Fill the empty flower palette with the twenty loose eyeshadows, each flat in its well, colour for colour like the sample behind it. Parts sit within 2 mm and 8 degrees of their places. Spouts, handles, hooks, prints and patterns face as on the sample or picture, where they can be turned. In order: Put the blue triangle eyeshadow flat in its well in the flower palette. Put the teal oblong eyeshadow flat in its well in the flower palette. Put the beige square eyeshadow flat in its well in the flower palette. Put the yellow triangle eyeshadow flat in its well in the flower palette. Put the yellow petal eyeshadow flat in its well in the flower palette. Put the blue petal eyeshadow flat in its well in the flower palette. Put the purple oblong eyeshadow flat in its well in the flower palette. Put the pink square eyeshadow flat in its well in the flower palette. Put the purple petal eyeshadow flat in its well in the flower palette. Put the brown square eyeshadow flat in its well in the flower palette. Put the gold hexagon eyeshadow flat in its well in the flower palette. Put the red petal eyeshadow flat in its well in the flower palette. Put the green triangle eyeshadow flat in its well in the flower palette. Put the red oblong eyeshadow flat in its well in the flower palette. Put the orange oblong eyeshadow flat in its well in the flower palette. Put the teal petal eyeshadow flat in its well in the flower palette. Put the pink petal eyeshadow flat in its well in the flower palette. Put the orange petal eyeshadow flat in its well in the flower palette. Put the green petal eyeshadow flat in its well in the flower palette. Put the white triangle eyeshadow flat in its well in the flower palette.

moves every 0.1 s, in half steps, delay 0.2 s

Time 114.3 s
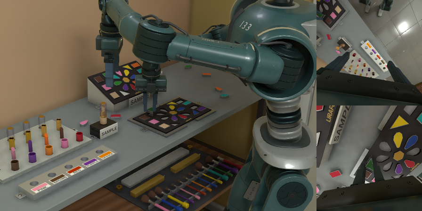C525 R503706675500600500600500508021e567647715 L475643594500600499495499400110e506591526

R501502502
R501506502
R501508502
R500508500
R500510500
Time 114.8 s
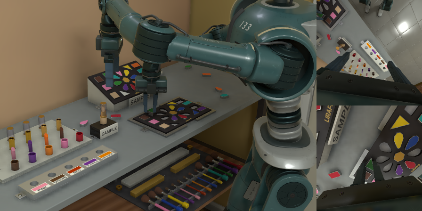C525 R503707676500600500600500508021e567647715 L475643594500600499495499400110e506591526

R500510500
R500506500
hold
hold
